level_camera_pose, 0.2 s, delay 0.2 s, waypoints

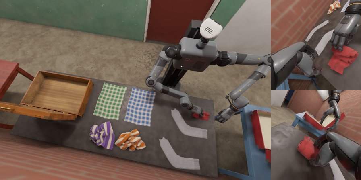R 625 1192 279, 36 92 -16, 83 -39 -39, 46, tips 17 15 124, 26 78 125, 6 78 125, -15 78 121. L 762 1099 227, 0 100 0, 62 0 78, 40, tips 17 -18 123, 26 -75 124, 6 -75 124, -15 -75 121. Base. Camera 1999, 2 92 39, 100 -3 0
R656798320536592484583461461046t500500500i500500500m500500500r500500500 L690775307500600500562500578040t500500500i500500500m500500500r500500500 B500500500

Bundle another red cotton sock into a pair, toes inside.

R656802320536592484583461461047t500499500
